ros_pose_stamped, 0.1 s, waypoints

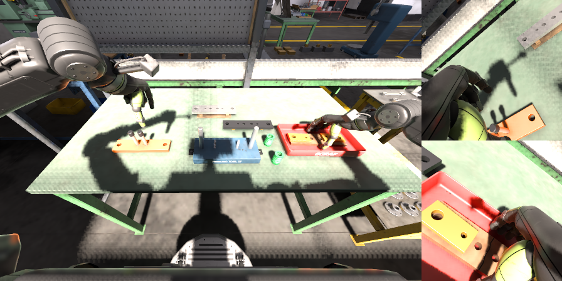R 490 -430 25, -1 12 -99, 100 7 0, 82, tips 16 -2 124, 21 95 125, 4 96 126, -12 92 121, -27 92 108. L 449 193 173, 0 0 -100, -100 -1 0, 49, tips 15 -3 124, 15 -91 125, 6 -44 74, -10 -40 66, -21 -39 60. Base. Head 0 48. Camera 100 -1 438, 67 0 -74, 0 -100 0
right_pose: {position: {x: 0.4897, y: -0.4298, z: 0.0250}, orientation: {x: -0.680, y: -0.730, z: -0.042, w: 0.047}}
right_gripper: {position: 0.0823}
right_thumb: {thumb_x: 0.0165, thumb_y: -0.0016, thumb_z: 0.1243}
right_index: {index_x: 0.0209, index_y: 0.0955, index_z: 0.1254}
right_middle: {middle_x: 0.0038, middle_y: 0.0960, middle_z: 0.1257}
right_ring: {ring_x: -0.0124, ring_y: 0.0924, ring_z: 0.1215}
right_little: {little_x: -0.0271, little_y: 0.0925, little_z: 0.1076}
left_pose: {position: {x: 0.4489, y: 0.1931, z: 0.1733}, orientation: {x: -0.712, y: 0.703, z: 0.000, w: 0.001}}
left_gripper: {position: 0.0489}
left_thumb: {thumb_x: 0.0148, thumb_y: -0.0032, thumb_z: 0.1242}
left_index: {index_x: 0.0150, index_y: -0.0905, index_z: 0.1253}
left_middle: {middle_x: 0.0061, middle_y: -0.0437, middle_z: 0.0742}
left_ring: {ring_x: -0.0100, ring_y: -0.0400, ring_z: 0.0662}
left_little: {little_x: -0.0211, little_y: -0.0391, little_z: 0.0596}
base: {forward: 0.0000, left: 0.0000, turn_left: 0.000}
head: {pan: 0.002, tilt: 0.836}

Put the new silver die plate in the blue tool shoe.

right_pose: {position: {x: 0.4974, y: -0.4139, z: 0.0646}, orientation: {x: -0.681, y: -0.729, z: -0.043, w: 0.047}}
right_gripper: {position: 0.0745}
right_thumb: {thumb_x: 0.0153, thumb_y: 0.0016, thumb_z: 0.1243}
right_index: {index_x: 0.0209, index_y: 0.0911, index_z: 0.1254}
right_middle: {middle_x: 0.0038, middle_y: 0.0918, middle_z: 0.1257}
right_ring: {ring_x: -0.0123, ring_y: 0.0932, ring_z: 0.1214}
right_little: {little_x: -0.0271, little_y: 0.0923, little_z: 0.1078}
left_pose: {position: {x: 0.4486, y: 0.1925, z: 0.1735}, orientation: {x: -0.711, y: 0.703, z: 0.000, w: 0.001}}
left_thumb: {thumb_x: 0.0147, thumb_y: -0.0032, thumb_z: 0.1241}
left_index: {index_x: 0.0148, index_y: -0.0913, index_z: 0.1253}
left_middle: {middle_x: 0.0061, middle_y: -0.0439, middle_z: 0.0736}
left_ring: {ring_x: -0.0100, ring_y: -0.0399, ring_z: 0.0662}
left_little: {little_x: -0.0208, little_y: -0.0392, little_z: 0.0596}
base: {forward: -0.0001, left: -0.0001, turn_left: 0.000}
head: {pan: 0.001, tilt: 0.834}
